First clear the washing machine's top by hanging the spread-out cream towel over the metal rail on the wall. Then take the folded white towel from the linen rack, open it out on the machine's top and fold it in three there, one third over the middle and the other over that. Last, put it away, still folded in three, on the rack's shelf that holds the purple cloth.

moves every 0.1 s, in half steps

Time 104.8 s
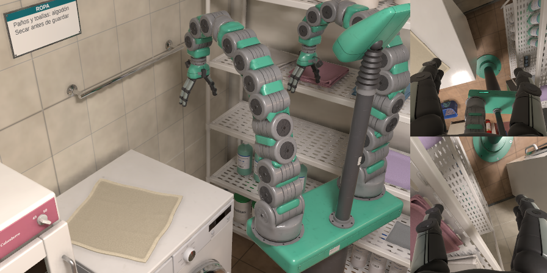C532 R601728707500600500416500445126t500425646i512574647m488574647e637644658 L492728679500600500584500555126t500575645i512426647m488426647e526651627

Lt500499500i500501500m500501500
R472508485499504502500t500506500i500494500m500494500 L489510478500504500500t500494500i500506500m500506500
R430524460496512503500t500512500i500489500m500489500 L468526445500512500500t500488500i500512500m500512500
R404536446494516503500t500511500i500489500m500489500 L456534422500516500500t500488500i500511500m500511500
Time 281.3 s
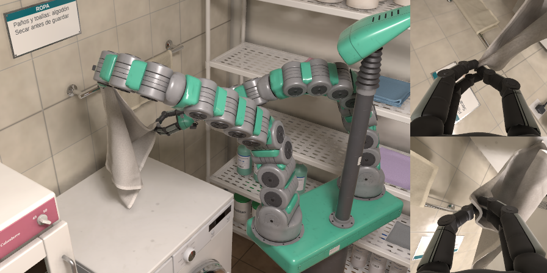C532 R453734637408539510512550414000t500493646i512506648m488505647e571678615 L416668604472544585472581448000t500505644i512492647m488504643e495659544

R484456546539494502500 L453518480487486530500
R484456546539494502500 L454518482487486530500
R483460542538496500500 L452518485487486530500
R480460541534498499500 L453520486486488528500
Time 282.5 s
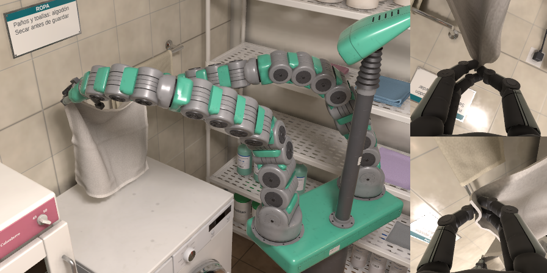C532 R437709662412531537512588455000t500493646i512506648m488504647e561673629 L387684599439548564446534423000t500505644i512492647m488504643e492661548

R469464527517512501500 L463528502478500516500
R470460529517512501500 L463528502478500516500
R470466529517510501500 L463528502479500518500
R470466529518510502500 L461528503479502518500
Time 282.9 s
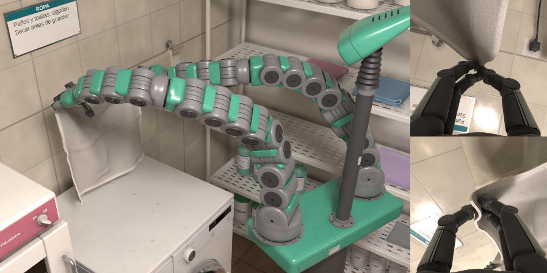C532 R431701669416526547509593465000t500493646i512506648m488504647e553676630 L379690600434549556442515420000t500505644i512492647m488504643e488663552

R469464527518510502500 L461530503478502516500
R472466529517510501500 L463528502479500513500
R481482517511508501500 L477518501488500508500
L494506500495500504500
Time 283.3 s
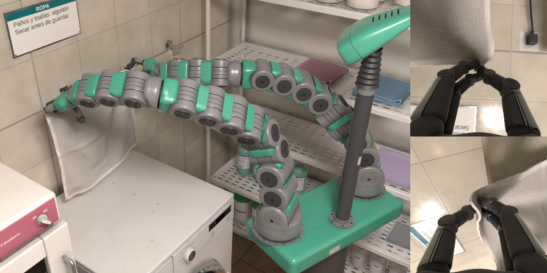C532 R426695673419521554507596473000t500493646i512506648m488504647e546681630 L372695600430550551441500419000t500505644i512492647m488504643e484665556

hold
hold
hold
L500500500
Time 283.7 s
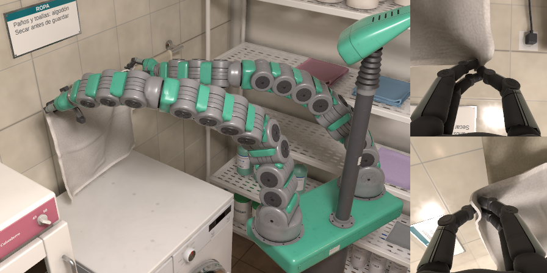C532 R426695673419521554507596474000t500493646i512506648m488504647e546681630 L373695600430550551441500419000t500505644i512492647m488504643e484665556

hold
hold
hold
hold
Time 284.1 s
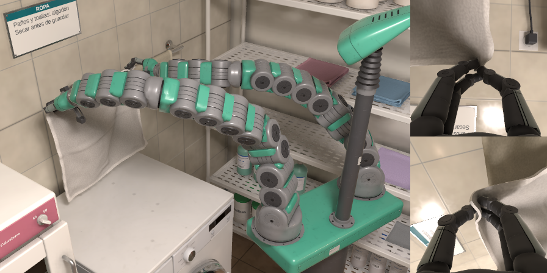C532 R426695673419521554507596474000t500493646i512506648m488504647e546681630 L373695600430550551441500419000t500505644i512492647m488504643e484665556

hold
hold
hold
hold
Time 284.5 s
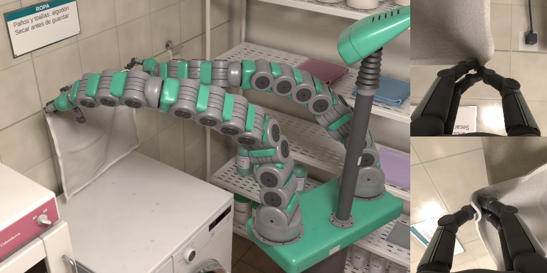C532 R426695673419521554507596474000t500493646i512506648m488504647e546681630 L373695600430550551441500419000t500505644i512492647m488504643e484665556

hold
hold
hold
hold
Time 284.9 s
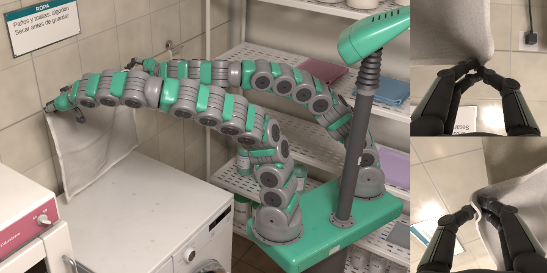C532 R426695673419521554507596474000t500493646i512506648m488504647e546681630 L373695600430550551441500419000t500505644i512492647m488504643e484665556

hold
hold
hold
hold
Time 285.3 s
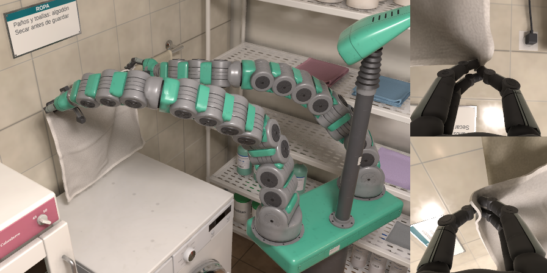C532 R426695673419521554507596474000t500493646i512506648m488504647e546681630 L373695600430550551441500419000t500505644i512492647m488504643e484665556

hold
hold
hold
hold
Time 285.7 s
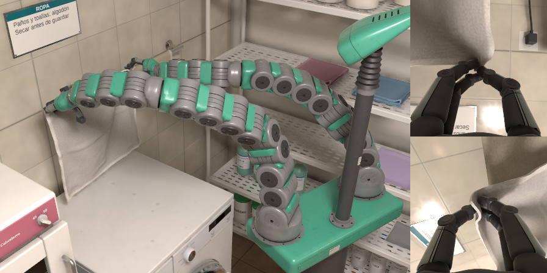C532 R426695673419521554507596474000t500493646i512506648m488504647e546681630 L373695600430550551441500419000t500505644i512492647m488504643e484665556

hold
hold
R504526499499498496500 L504528499499500498500
R507552496495498491500 L507554496497500497500
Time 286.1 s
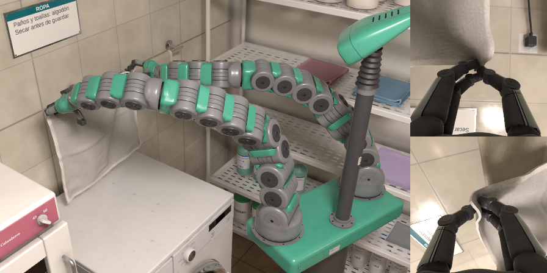C532 R426699673419523554509596473000t500493646i512506648m488504647e546681630 L373699599430551551441500419000t500505644i512492647m488504643e484666556

R511564494492498488500 L510564492496500495500
R514560491492498488500 L514562491496500493500
R518558485492498490500 L519564487493500492500
R523560481492496488500 L522564484493500492500
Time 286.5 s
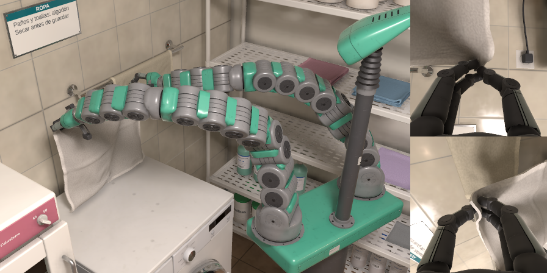C532 R430713670420532551517593468000t500493646i512506648m488504647e548682630 L377713597433556548441500419000t500505644i512492647m488504643e485669552

R529564480491496486500 L528560478492500490500
R534562476489498485500 L536562475494500487500
R543564471487498481500 L542562469492500488500e519498483
R548560467484496478500 L547560465492500488500e523496481
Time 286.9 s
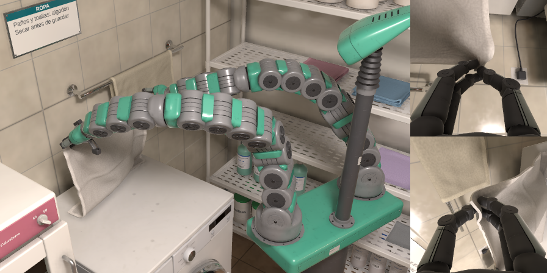C532 R438727664423545546528588461000t500493646i512506648m488504647e552680628 L385727591437564545442500419000t500505644i512492647m488504643e489670548

R549556464484496478500 L549560464491500486500
R549562464486496477500 L548558462489500487500
R547564465487496479500 L549562464489500487500
R547560465485496480500 L547562465491500486500
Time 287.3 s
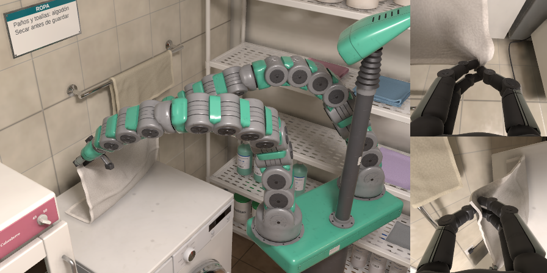C532 R449740657430561538542578453000t500493646i512506648m488504647e557677629 L396740583443572540442499419000t500505644i512492647m488504643e494670544

R547560465484496478500 L547562465491500486500
R548560467484496478500 L547562465491500486500
R550560466485496480500 L547560465491500486500
R550560466485496480500 L550562466489502487500
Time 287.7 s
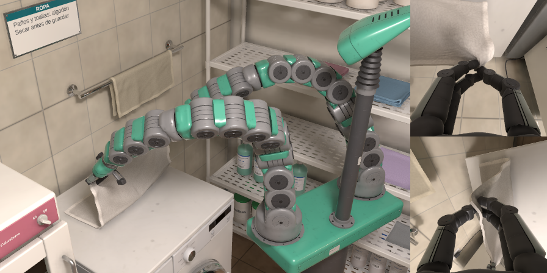C532 R460753649439574528554565447000t500493646i512506648m488504647e560676632 L406754576450579536442500419000t500505644i512492647m488504643e497672540

R548560467487496479500 L549562464489502487500
R548560467486494477500 L548560462491500486500
R547556465485494480500 L549556464491500486500
R549554464485496480500 L550552466491500486500
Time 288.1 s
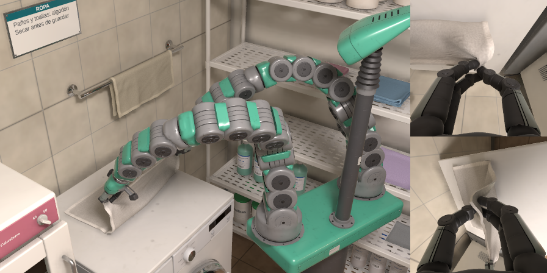C532 R470766641449584517564551443000t500493646i512506648m488505647e561678636 L417767568458585530441500419000t500505644i512492647m488504643e499674537

R550550466487498479500 L549546464491500486500e506500500
R549546464487496481500 L551546464491500486500e506500500
R548544467487496481500 L551546464491500486500e506502498
R547544465487496481500 L551546464492500488500
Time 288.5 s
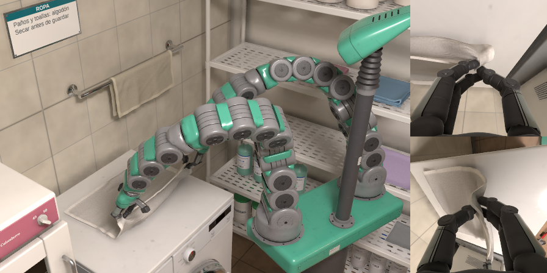C532 R481777633462592508572535441000t500493646i512506648m488505647e562680638 L428777560466591525442500419000t500505644i512492648m488504643e501675536

R547544465487496481500 L549544464490500489500
R549544464487496481500 L549546464490500489500
R551546464487496481500 L549546464492500488500
R550546466485496482500 L549546464491500486500
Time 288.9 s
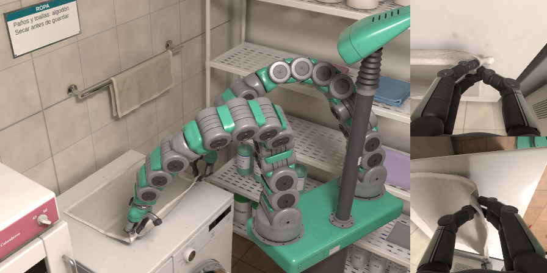C532 R492787625474597498577520440000t500493646i512506648m488505647e561684641 L439787552473594519442500419000t500505644i512492648m488504643e503677534

R548544467486496484500 L545544466491500486500
R542544469489496485500 L542542469492500488500
R532538476492498488500 L532538476492500490500
R520530485496500493500 L522532484492500490500
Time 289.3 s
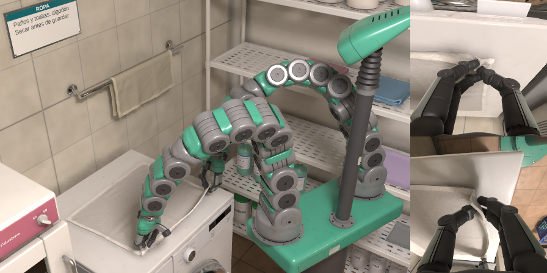C532 R501796619483598491580508440000t500493646i512506648m488505647e560689643 L447796546481597514442500419000t500505644i512492648m488504643e502679533

R510518492 L512518492
R504506499499500498500 L504506499497500497500
hold
hold
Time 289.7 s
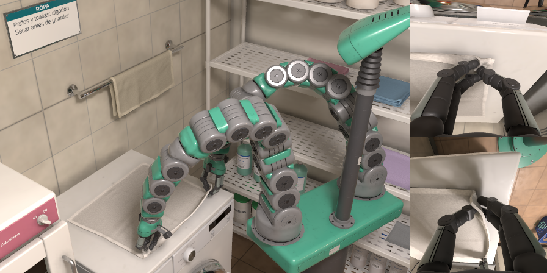C532 R502797619484598490580507440000t500493646i512506648m488505647e560690643 L448797545483598512442500419000t500505644i512492648m488504643e499680535

L500498500
hold
hold
R502478499 L501478497499500498500
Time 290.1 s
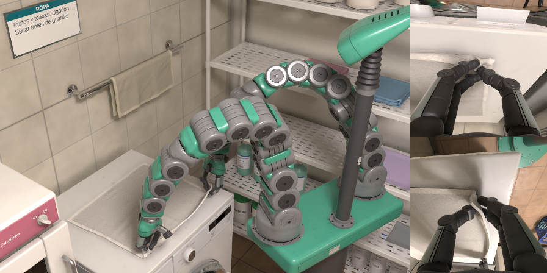C532 R502797619484598490580507440000t500493646i512506648m488505647e560690643 L449797545483598512442500419000t500505644i512492648m488504643e500679535

R504456499 L503456497499500496500
R504448499 L503448497497500497500e518468517
R504448499 L503450497497502497500e517468518
R504446499 L499446496e517470513
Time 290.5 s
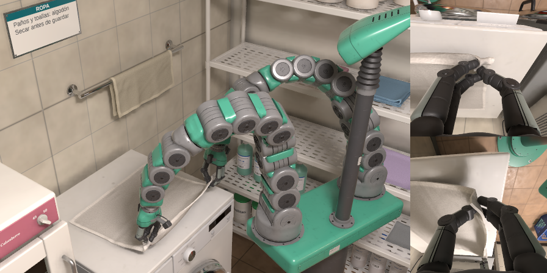C532 R503785618484598490580507440000t500493646i512506648m488505647e564684643 L449786544485598510441499419000t500505644i512492648m488503643e504673538

R504446499 L499444498499500496500
R504446499 L502444499
R504446499 L502446499499500496500
R500444500 L499444498
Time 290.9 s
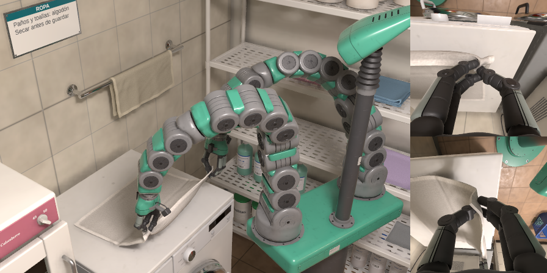C532 R503773618484598490580507440000t500493646i512506648m488505647e568678643 L449773544487599509441500419000t500505644i512492648m488503643e508667540

R500444500e516480505 L497444499499500498500
R502444499 L500446500499500496500
R501448497 L500450500
R500468500 L499468498
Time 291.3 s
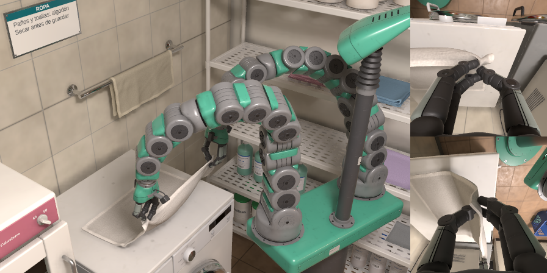C532 R504762618484598490580507440000t500493646i512506648m488505647e571673643 L449762544489599508441500419000t500505644i512492648m488504643e512662542

hold
hold
hold
hold
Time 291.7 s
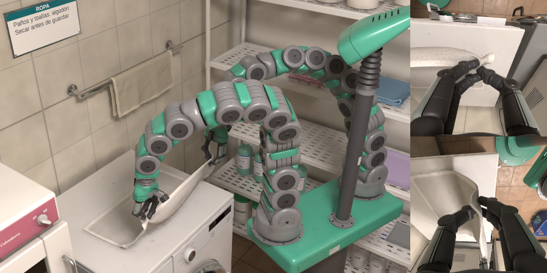C532 R503762618484598490580507440000t500493646i512506648m488505647e571673643 L449762544489599508441500419000t500505644i512492648m488504643e512661542

hold
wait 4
R497524503 L500524500496500495500
R495548504497498499500 L500548500493500492500
R495556504497498497500 L498558501492500490500
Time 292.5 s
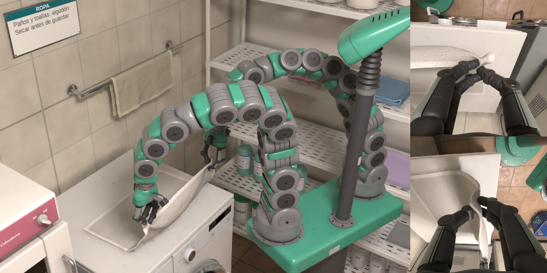C532 R503768619485598489581506441000t500493646i512506648m488505647e570675644 L450768544493600505442500419000t500505644i512492648m488503643e508663543

R494554506497500497500 L494556502492500488500
R489552510496500495500 L483548512490500489500
R482548515496498493500 L471540520489500487500
R470540519492498490500 L463536527489500485500
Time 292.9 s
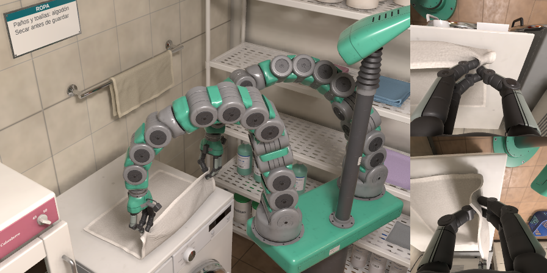C532 R499779621490598486581500442000t500493646i512506648m488505647e563683646 L445779546503600498442500419000t500505644i512492648m488503643e495668550

R464534525489498487500 L460534531489500485500e418530562
R463532527489496485500 L463532527489500485500
R463534527490496484500 L464534525489500487500
R466530524491496486500 L468532524490500489500
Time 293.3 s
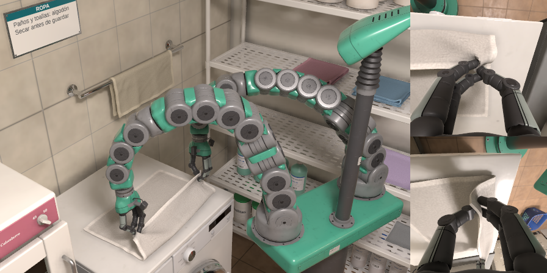C532 R492786627502597477582485444000t500493646i512506648m488505647e551694645 L438786552514599490442500419000t500505644i512492648m488503643e478675562

R470528523491498486500 L471530520492500488500
R473526520492498488500e445550481 L475526519492502490500
R474526515495498491500e451542492 L481528517494500494500
R475526515496498493500e456534502 L482530515496500495500
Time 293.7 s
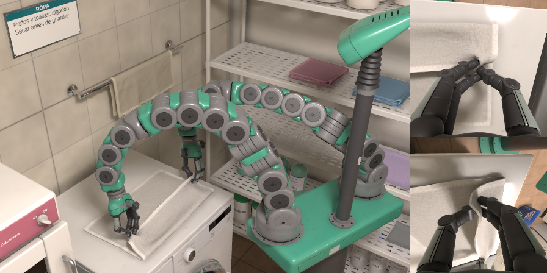C532 R486792631510596472581476446000t500493646i512506648m488505647e540705641 L433792556521597485442500419000t500505644i512492648m488503644e467682569

R482528515496498493500e461532509 L479528513496500495500
R480526515496498493500e463532515 L479528513496500495500
R480526515496498493500e463534515 L481528513496500495500
R487520511e475526513 L488522508496500495500
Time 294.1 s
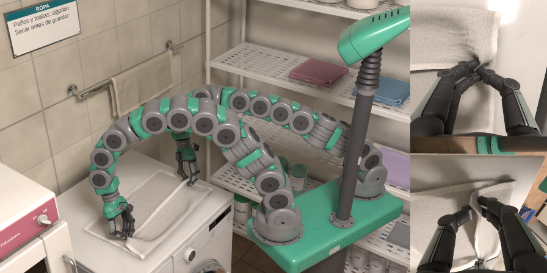C532 R482797634515594469580470449000t500494646i512506648m488505647e531713643 L429798559525595482442500419000t500505644i512492648m488503644e460689573

R496510506497500499500 L495510504
R498502501
hold
hold
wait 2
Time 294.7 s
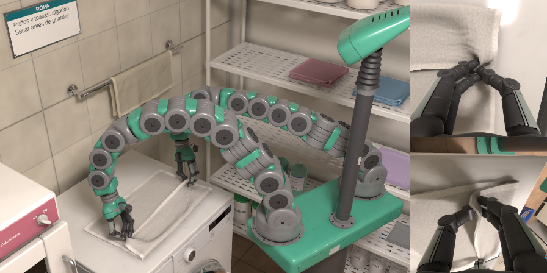C532 R481798634515594469580470449000t500494646i512506648m488505647e530714644 L428798559525595482442500419000t500505644i512492648m488503644e458690574

L495500504
R498500501e498494507 L488500508
R497500503e496492512 L487500511
R499500503e497494510 L485500511
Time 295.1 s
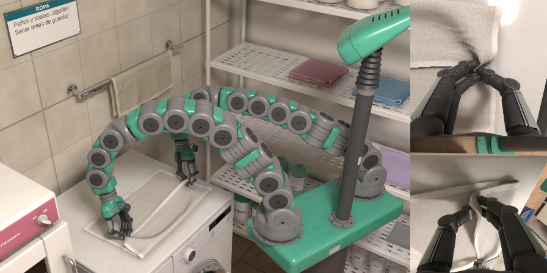C532 R481798634515594469580470449000t500494646i512506648m488505647e530713646 L427798560525595481442500419000t500505644i512492648m488503644e457691575

Re498494507 L484500510
R499500503 L486500509
hold
L499500503
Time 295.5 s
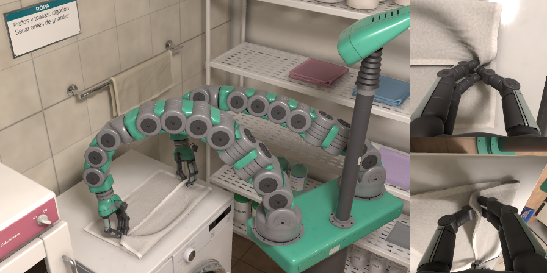C532 R481798634515594469580470449000t500494646i512506648m488505647e529713646 L424798562525595481442500419000t500505644i512492648m488503644e456692576

hold
hold
Rt500525486i500479489m500481490 L500502500t500481488i500520489m500510494
Rt500513492i500491494m500492494 Lt500492494i500510494m500499498
Rt500493498i500508498m500509499 Lt500510500i500494498m500483502
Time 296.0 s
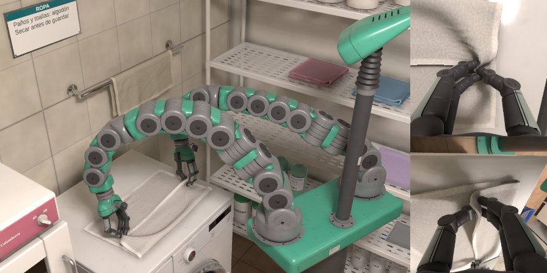C532 R481798634515594469580470449000t500494645i512507647m488506647e529713646 L424798562525595482442500419000t500505643i512492647m488501643e456692576

Rt500482500i500517499m500518500 Lt500517501i500485499m500477503
Rt500480500i500518499m500519500 Lt500522503i500483500m500481503
Rt500486501i500513500 Lt500515502m500485502
Rt500495500i500505500m500506500 Lt500506501i500495501
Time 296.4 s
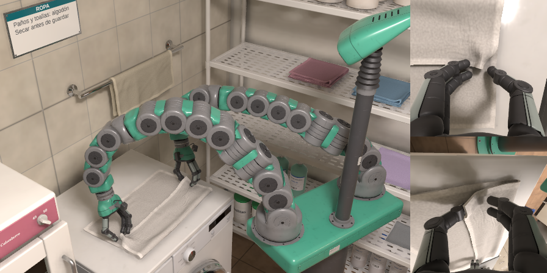C532 R481798634515594469580470449032t500475645i512524646m488524646e529713646 L424798562525595482442500419031t500526646i512476647m488479646e456692576

Rm500501500 Li500499500
Lt500499500
hold
hold
R496488506e497492510 L491492505
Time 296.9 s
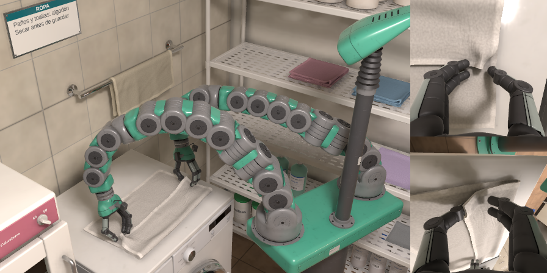C532 R481797634515594469580470449033t500474645i512524646m488524646e529713646 L424798562525595482442500419032t500525646i512476647m488476647e456692576

R491478511502502499500e496484514 L484484508
R490470514511514502500 L480478509503500503500
R488466508521528506500 L482470510507500508500
R485462505527538510500 L485462511509500514500
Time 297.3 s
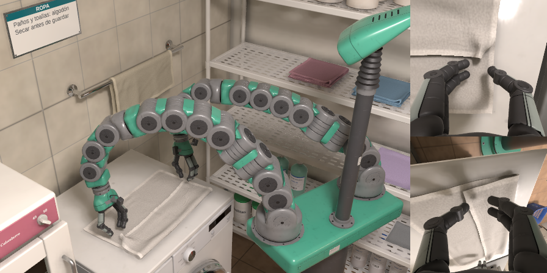C532 R478791637509597477573478435033t500474645i512524646m488524646e531706646 L420793565521597485442500419032t500525646i512476647m488476647e456690576

R487460506530546513500 L487456511512500517500
R487460506531550517500 L489454510515500518500
R489464504529546516500 L489456510513500519500
R492476503518528511500 L494474508
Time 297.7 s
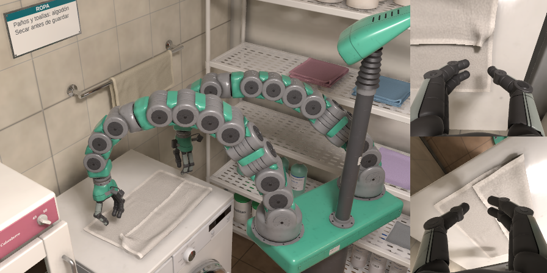C532 R475783638494600497548501412033t500474645i512524646m488524646e538693638 L417783567508599493442499419032t500525646i512476647m488476647e464681572

L499494504503500503500
R500498500501502502500
L500500500
hold
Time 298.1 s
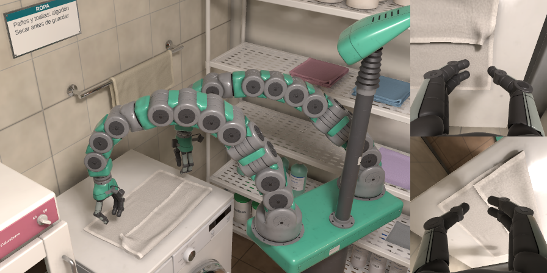C532 R475783639493600499546502411033t500474645i512524646m488524646e540692637 L417783567508600494442500419032t500525646i512476647m488476647e465680571

R497500503500504500500 L503502497
R477506514501530504500 L514516487503500503500
R457514528503556508500 L526528476504500505500
R448518533502566512500 L531530473504500507500
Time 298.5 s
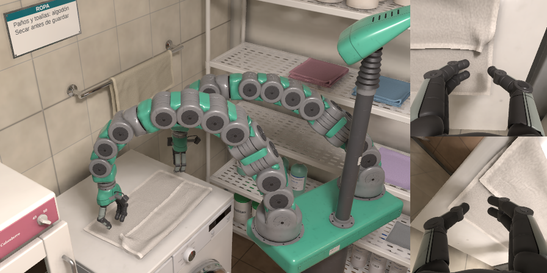C532 R468784643489599502520504402033t500474645i512524646m488524646e537695637 L421787564506600496442500419032t500525646i512476647m488476647e467681568

R448520535500568513500 L535532473504500507500
R448518533499570515500 L530530477505500509500
R446516533498570518500 L529532480504500507500
R446518535496570518500 L516530486503500503500
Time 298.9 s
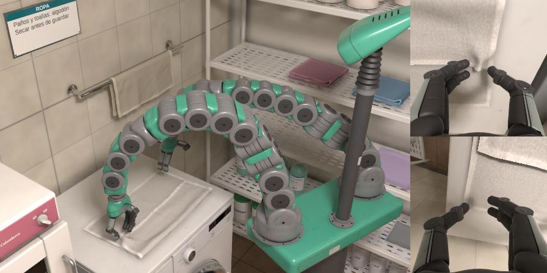C532 R457787650481598509469502405033t500474645i512524646m488524646e531702638 L427794559500600500442500419032t500525646i512476647m488476647e473681561

R447520537496568518500 L506528494
R448516535494568519500e477544495 L502526499
R452516531492564520500 L500524500
R470514519496540514500 L500516500
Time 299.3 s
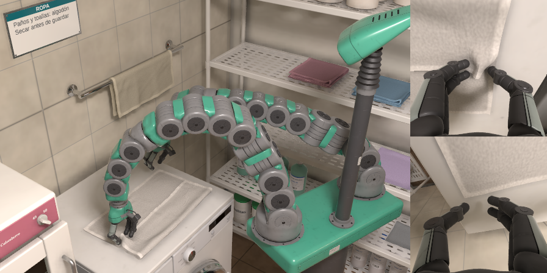C532 R446791657475596514429491430033t500474645i512524646m488524646e526712638 L427800559500600500441500419032t500525646i512476646m488476647e471684559

R490504508500514506500
hold
L500500500
hold
hold
